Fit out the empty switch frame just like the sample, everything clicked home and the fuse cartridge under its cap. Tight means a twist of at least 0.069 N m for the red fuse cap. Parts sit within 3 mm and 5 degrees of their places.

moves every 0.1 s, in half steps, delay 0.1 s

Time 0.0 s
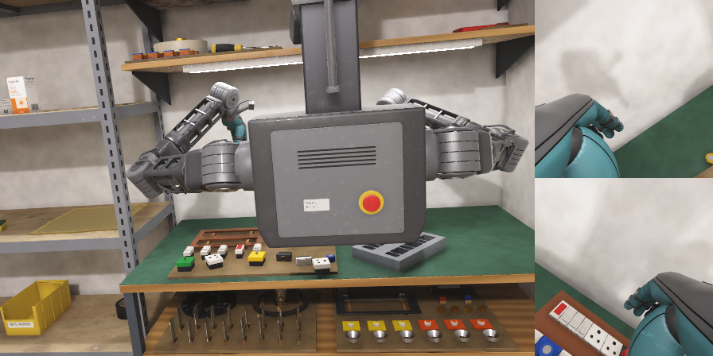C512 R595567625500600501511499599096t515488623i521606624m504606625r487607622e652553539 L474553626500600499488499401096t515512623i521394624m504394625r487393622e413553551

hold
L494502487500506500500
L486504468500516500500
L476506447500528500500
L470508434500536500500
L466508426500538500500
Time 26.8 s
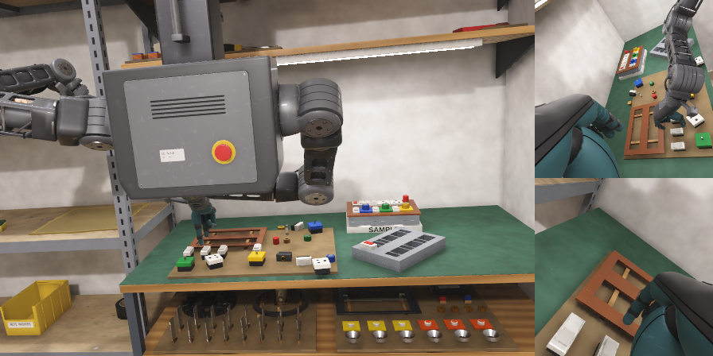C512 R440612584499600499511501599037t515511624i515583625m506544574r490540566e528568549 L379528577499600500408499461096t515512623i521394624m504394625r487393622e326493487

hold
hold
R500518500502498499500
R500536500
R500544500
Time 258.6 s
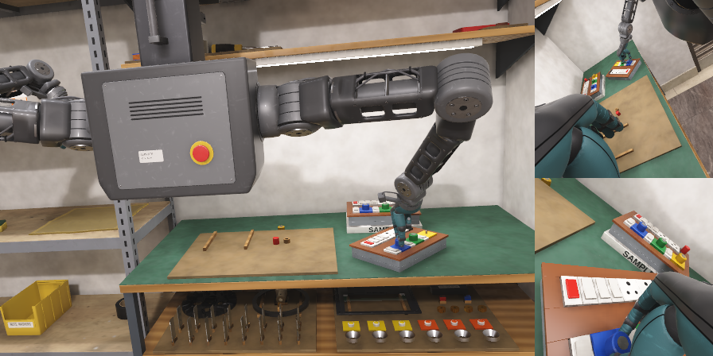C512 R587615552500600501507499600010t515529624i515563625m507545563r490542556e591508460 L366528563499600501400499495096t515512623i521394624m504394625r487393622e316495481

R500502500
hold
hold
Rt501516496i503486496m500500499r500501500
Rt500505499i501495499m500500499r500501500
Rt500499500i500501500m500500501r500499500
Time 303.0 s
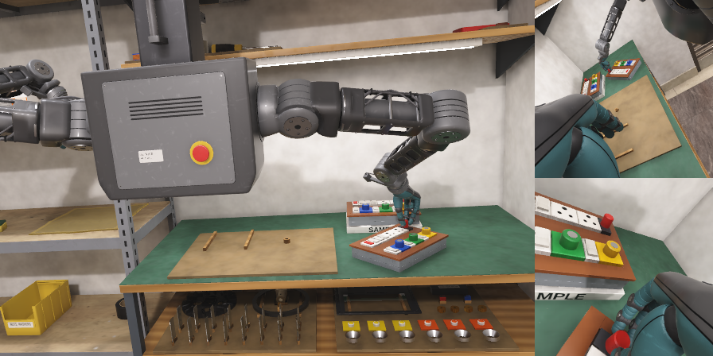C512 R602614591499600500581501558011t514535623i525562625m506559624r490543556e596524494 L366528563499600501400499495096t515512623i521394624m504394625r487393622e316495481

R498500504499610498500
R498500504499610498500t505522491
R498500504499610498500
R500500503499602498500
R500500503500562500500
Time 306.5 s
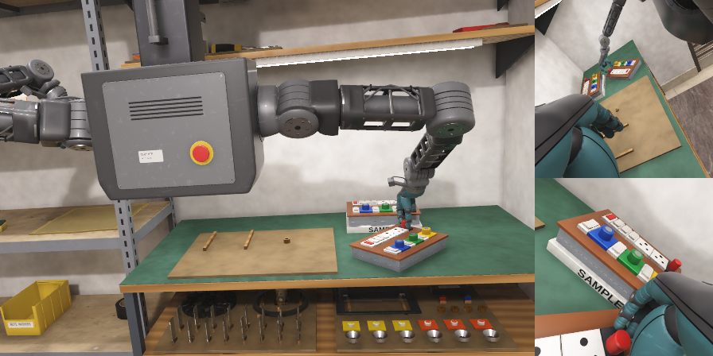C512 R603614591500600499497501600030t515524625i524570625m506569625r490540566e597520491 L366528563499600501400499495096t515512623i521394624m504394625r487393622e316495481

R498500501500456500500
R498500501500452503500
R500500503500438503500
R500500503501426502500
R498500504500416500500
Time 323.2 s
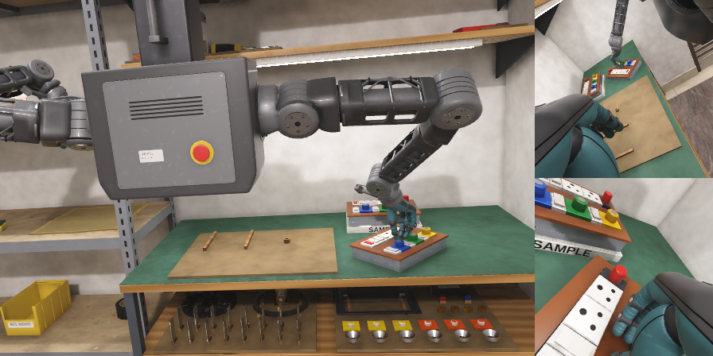C512 R592617569500600500577500564017t513530624i523562625m506562625r490540566e597514484 L366528564499600501400499495096t515512623i521394624m504394625r487393622e316495481

R488540486
R487546485
hold
R486546483t503506499i500498500m500497499r500500499 L493498498498500501500
Rt503512497i500496499m500494498r500500497
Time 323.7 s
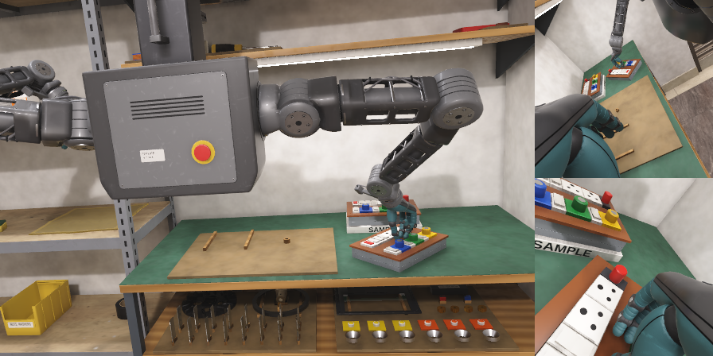C512 R592617569500600501577500564017t513530624i523562625m506562625r490540566e597514485 L367529564500600501400500495096t515512623i521394624m504394625r487393622e316495481

Rt503518495i499493498m499492497
R487544485 L496496498
R491532489t503513497i500495499m500500499
R495518494t503503500i500499500m501507502r500500502
R493504495t500487503i501505501m501510503r500500503
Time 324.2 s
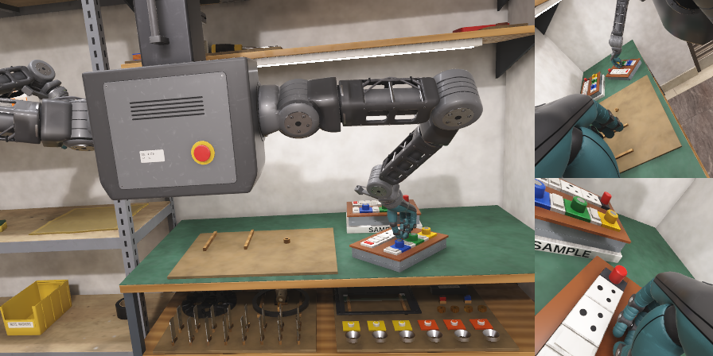C512 R592618569501600502577499564000t515543621i523559624m506556622r490540563e597514485 L367529564499600501400499495096t515512623i521394624m504394625r487393622e316495482

R495492497497500503500i501507502m500509503
R498470501i501506501
R501446504i500503501
R494422505i500501500
R478410505i500499500e495466475
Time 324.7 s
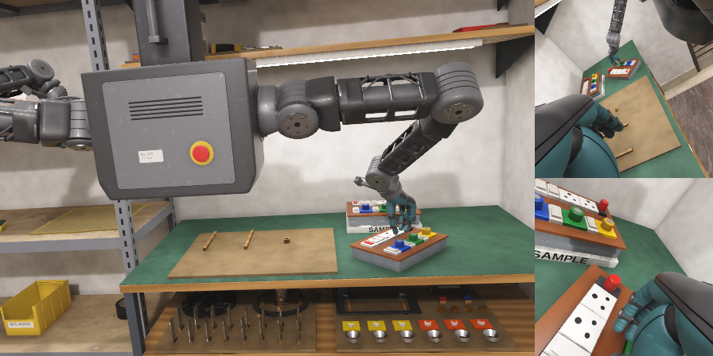C512 R591610569500600500577500563023t515528624i524567626m506566625r490540566e597511483 L366528564499600500400499495096t515512623i521394624m504394625r487393622e316495482

R449420512e497490487
R422440519t500493501i500505500m500506500
R400458525t500482500i500517500m500518500
R396464526t500476500i500524500m500524500
R393468525
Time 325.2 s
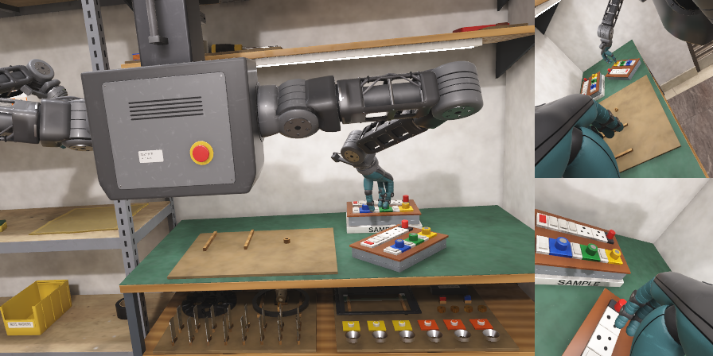C512 R570591574499600500577500564053t515513625i524581626m506582626r490540566e597512485 L366528563499600500400499495096t515512623i521394624m504394625r487393622e316495482

R396468526
R399472523
R408474521
R428478517
R451486513
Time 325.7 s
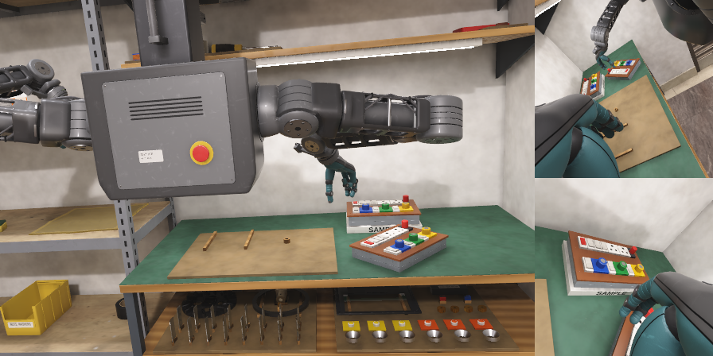C512 R546584580499600500577500563073t515503624i524591626m506591626r490540566e594528503 L366528564499600500400499495096t515512623i521394624m504394625r487393622e316495482

R477494507
hold
R500500500
hold
hold
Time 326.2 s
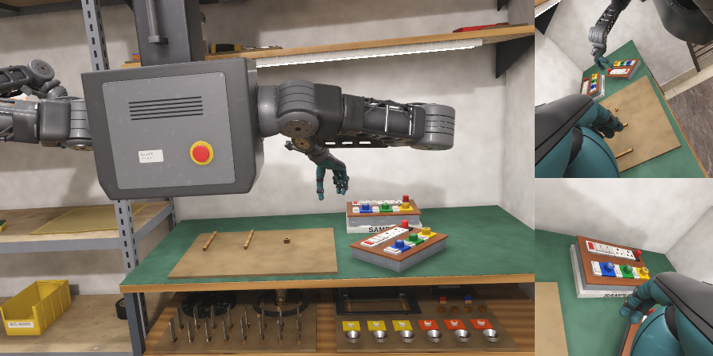C512 R543583581499600500577501563073t515503624i524591626m506591626r490540566e593530506 L366528563499600500400499495096t515512623i521394624m504394625r487393622e316495482

hold
hold
hold
hold
hold
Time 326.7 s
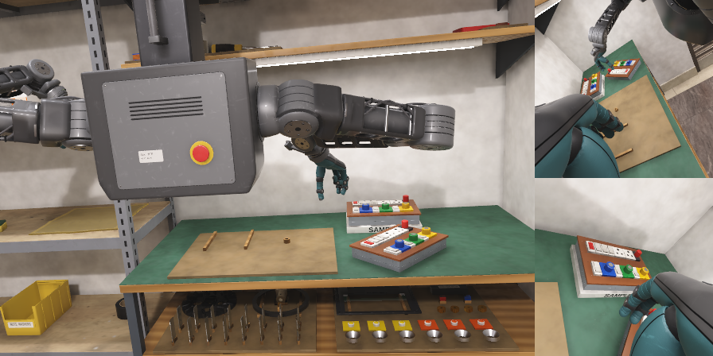C512 R543583581499600500577501563073t515503624i524591626m506591626r490540566e593530506 L366528563499600500400499495096t515512623i521394624m504394625r487393622e316495482

hold
hold
hold
hold
hold
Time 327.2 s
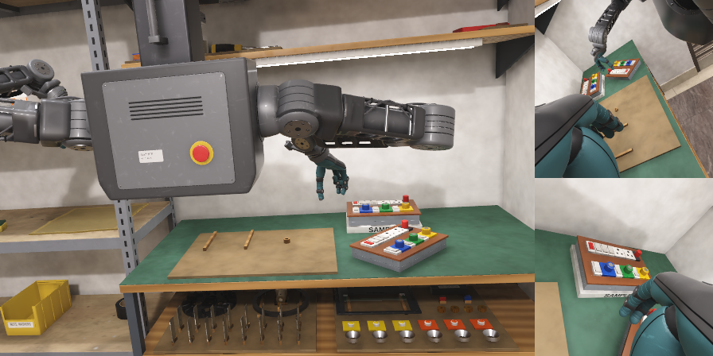C512 R543583581499600500577501563073t515503624i524591626m506591626r490540566e593530506 L366528563499600500400499495096t515512623i521394624m504394625r487393622e316495482

done
